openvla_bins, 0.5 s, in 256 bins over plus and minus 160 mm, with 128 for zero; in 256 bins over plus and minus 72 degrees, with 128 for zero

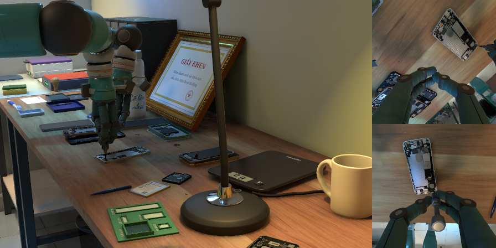R -194 31 1221, 3 97 25, 51 20 -84, 4, tips 0 -11 145, 12 10 146, -12 11 145. L -194 3 1367, -18 98 1, -34 -5 -94, 0, tips 0 5 144, 12 -3 146, -12 -4 145. Base. Camera 391, -2 -97 -25

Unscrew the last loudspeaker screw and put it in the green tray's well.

128 130 129 128 128 128 0 128 128 128 128 128 128 128 128 128 128 128 128 128 128 128 0 128 128 128 128 128 128 128 128 128 128 128 128
